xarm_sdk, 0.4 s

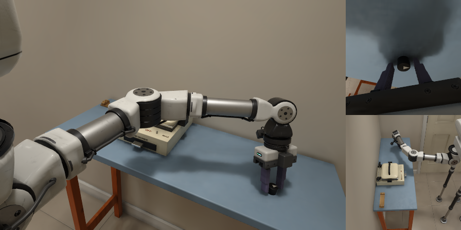R 714 -402 21, -21 -21 -96, 70 -72 0, 44. Base. Camera 178 -291 471, 81 34 -48, 42 -90 8
arm.set_servo_cartesian([714.4, -402.2, 20.8, 180.0, 17.1, 44.2])
arm.set_gripper_position(339)
base.move(0.0, 0.0, 0.0)

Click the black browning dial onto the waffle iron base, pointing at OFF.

arm.set_servo_cartesian([714.7, -402.4, 20.7, 179.9, 17.1, 44.2])
arm.set_gripper_position(0)
base.move(0.0, 0.1, 0.0)
